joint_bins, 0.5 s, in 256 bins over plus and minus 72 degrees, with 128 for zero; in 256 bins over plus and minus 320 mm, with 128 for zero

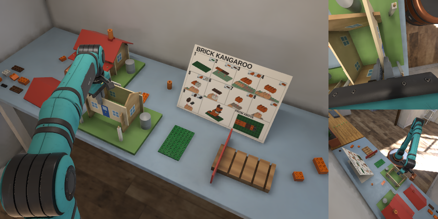R joints -39 2 103 0 75 -61, 538 383 150, 0 0 -100, -99 -16 0, 6. Base. Camera 51 -311 977, 54 41 -74, 60 -80 0

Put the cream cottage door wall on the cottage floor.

128 129 133 128 122 128 48 128 128 128
